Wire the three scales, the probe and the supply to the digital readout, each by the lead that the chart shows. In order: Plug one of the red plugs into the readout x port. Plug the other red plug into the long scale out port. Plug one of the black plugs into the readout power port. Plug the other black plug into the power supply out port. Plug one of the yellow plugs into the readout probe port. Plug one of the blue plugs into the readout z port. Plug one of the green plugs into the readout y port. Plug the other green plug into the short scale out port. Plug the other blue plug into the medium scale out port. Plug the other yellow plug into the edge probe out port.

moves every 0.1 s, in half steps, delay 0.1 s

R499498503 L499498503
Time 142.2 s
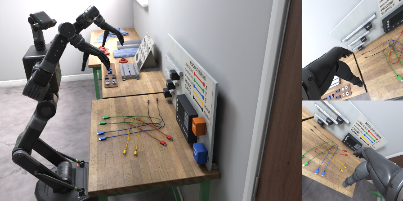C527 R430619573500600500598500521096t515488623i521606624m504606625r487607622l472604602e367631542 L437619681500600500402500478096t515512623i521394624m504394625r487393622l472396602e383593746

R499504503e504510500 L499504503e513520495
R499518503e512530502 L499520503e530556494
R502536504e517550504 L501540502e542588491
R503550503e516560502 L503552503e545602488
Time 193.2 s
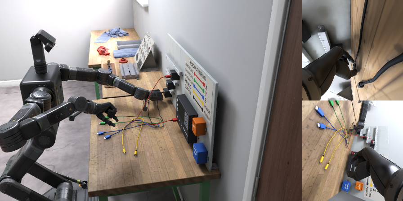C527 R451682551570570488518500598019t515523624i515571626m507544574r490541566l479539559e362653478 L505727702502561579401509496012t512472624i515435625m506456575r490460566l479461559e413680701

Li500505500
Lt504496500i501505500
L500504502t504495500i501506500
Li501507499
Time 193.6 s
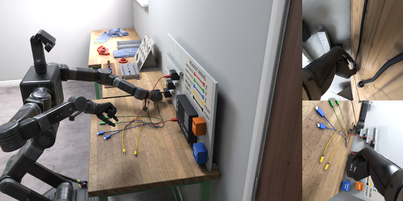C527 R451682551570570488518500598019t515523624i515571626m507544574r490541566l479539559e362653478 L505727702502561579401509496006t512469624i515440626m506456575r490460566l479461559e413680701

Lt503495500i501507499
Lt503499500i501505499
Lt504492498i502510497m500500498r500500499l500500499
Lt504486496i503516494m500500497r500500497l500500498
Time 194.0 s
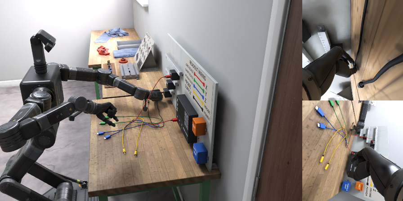C527 R451682551570570488518500598019t515523624i515571626m507544574r490541566l479539559e362653478 L505727702502561579401510496003t512467624i516442627m506456575r490460566l479461559e413680701

Lt504482494i503519492m500500497l501500497
L498506502m500500497r500500497
Lt504482494i504519492m500500497r500500497l501499497
Lm500500497r500500497
Lm500500497r500500497l500500498
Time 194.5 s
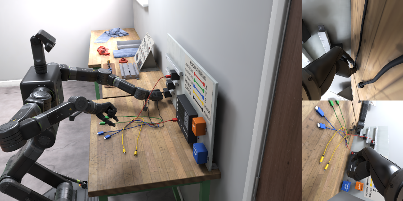C527 R451682551570570488518500598019t515523624i515571626m507544574r490541566l479539559e362653478 L505727702503561579401510496001t513465624i516444626m506456570r490460562l479461556e413680701

Li498519492m500500497r500500497l500500498
hold
L503496505500500500500t506485495m500500497r500499498l500499498
hold
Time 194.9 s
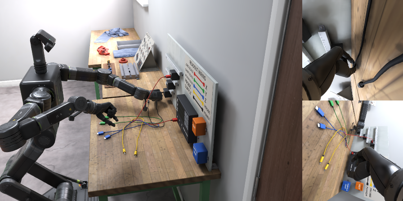C527 R451682551570571488518500598019t515523624i515571626m507544574r490541566l479539559e361653478 L505727702503561579401510496000t510465624i516444626m506456567r490460559l479460553e413680701

hold
L498500502500500500500t504483494m500499498r499499499l500499499
hold
Lt502483494i504519492r500499499l500499499
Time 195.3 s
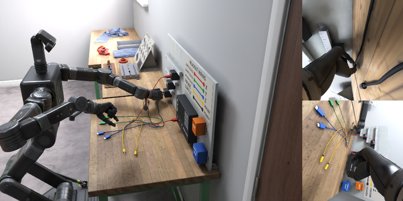C527 R451682551570571488518500598019t515523624i515571626m507544574r490541566l479539559e362653478 L505726703503561579401511495001t512466624i516444626m506455564r490459557l479459552e413680701

Lt501491498i502510497
Lt501500500i498500500m500501501r500501501l500501501
Lt503503501i493496500r500501501l500501501
Lt503503500i497497499
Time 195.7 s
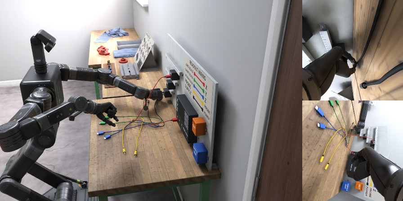C527 R451682551570570488518500598019t515523624i515571626m507544574r490541566l479539559e362653478 L505726703503561579401511495001t509465624i520445626m506455563r490458557l478459551e413680701

Li499498500
Lt501502500i499497500
Lt502507500i498491500m500501503r500500502l501501502
Lt502505500m500501505r500502503l501501504
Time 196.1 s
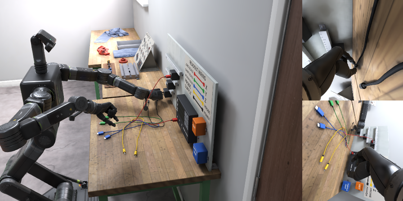C527 R451682551570571488518500598019t515523624i515571626m507544574r490541566l479539559e362653478 L505726703503561579401511495005t512468624i517441626m506456564r490459558l478459552e413680701

Lt502503500m500500504r500501505l500501503
L498498502m500500502r500500504l500500502
L496490499500500502500m500500502r500500503l500500502
L494476497497500504500t501500500m500500502r500500502
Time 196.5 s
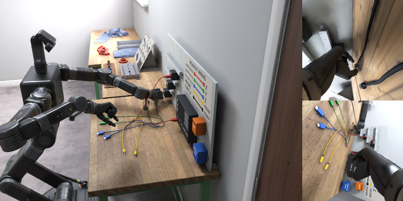C527 R451682551570571488518500598019t515523624i515571626m507544574r490541566l479539559e362653478 L505726703503561579401511495014t514473624i515433626m507456569r490460562l478460555e413680701

L495456495m500500502r500500502l500500502
L496440499m500500502
L498436502m500500502r500499502l500500502
L497446504m500500502
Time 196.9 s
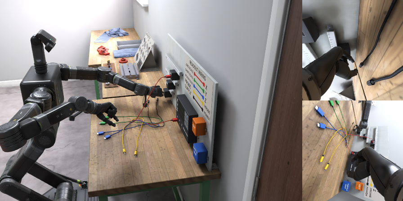C527 R451682551570571488518500598019t515523624i515571626m507544574r490541566l479539559e362653478 L505719702502562579401509495013t515473624i515432626m507457571r490460565l478460558e413676703

L498464502m500500502l501500501
L500482502
L500494502
hold
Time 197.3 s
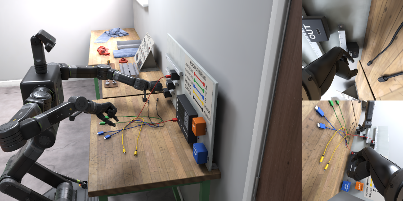C527 R451682551570571488518500598019t515523624i515571626m507544574r490541566l479539559e362653478 L505711702502562579401509495013t515473624i515432626m507457573r490460566l479460559e413673705

hold
L498510502500506500500
L498524502500512500500
L495542505500518500500e483514526
L495552503500524500500e481516529
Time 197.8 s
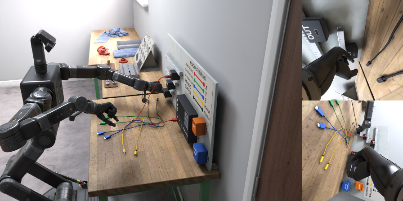C527 R451682551570571488518500598019t515523624i515571626m507544574r490541566l479539559e362653478 L505713702505562579400509499013t515473624i515432626m507457574r490460566l479460559e412674706

L495554505500520500500
L497546504500512500500
L500534502500506500500
L498526500
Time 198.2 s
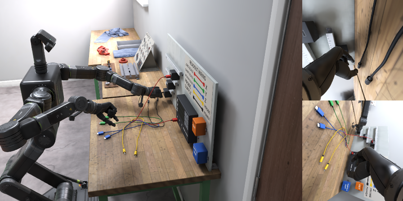C527 R451682551570570488518500598019t515523624i515571626m507544574r490541566l479539559e362653478 L505724703515561578401509512013t515473624i515432626m507457574r490460566l479460559e409678710

L498516500
L498512502
Li500501500
Lt503500501
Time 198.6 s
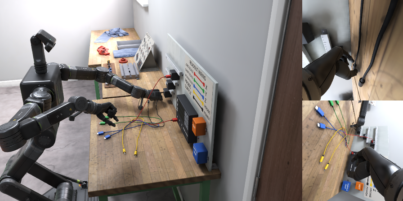C527 R451682551570570488518500598019t515523624i515571626m507544574r490541566l479539559e361652478 L505727702516561578401509513013t512473624i515432626m507457574r490460566l479460559e409680709

Lt504500501
L499504506t505501501
Lt506501501
Lt504495500i500506500
L499506506t503495500
Lt503494500i501507500
Lt503494500i501507500
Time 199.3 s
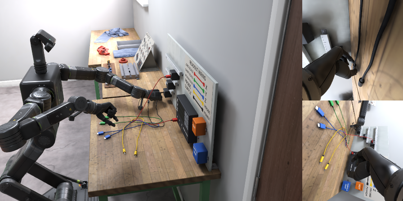C527 R451682551570570488518500598019t515523624i515571626m507544574r490541566l479539559e362653478 L505727702516561578401509513009t512471624i515437626m507457574r490460566l479460559e409680709

Lt504494500i501507500
Lt503494500i501508499
Lt503494500i501509499
Lt504493498i502510497r500500499
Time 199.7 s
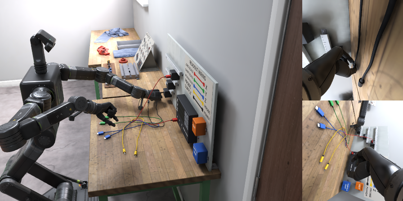C527 R451682551570570488518500598019t515523624i515571626m507544574r490541566l479539559e362653478 L505727702516561578401509513002t512466625i515441627m507457574r490460566l479460559e409680709

Lt504487495i503516494m500500497r500500497l500500498
Lt505482493i504521491
Lm500500497r500500497l501500497
Lt503483494i503521492m500500497r500500497
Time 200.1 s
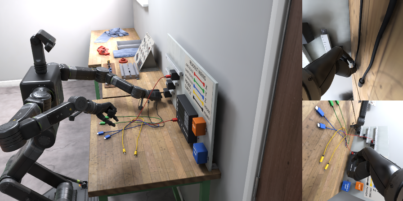C527 R451682551570570488518500598019t515523624i515571626m507544574r490541566l479539559e362653478 L505727702516561578401509513000t513465624i516443627m507457571r490460564l479460558e409680709

Lm500500497l501500498
Lm500500497r500500497l500500498
hold
L497504504t504480493i504524490m500500497r500500497l500500498
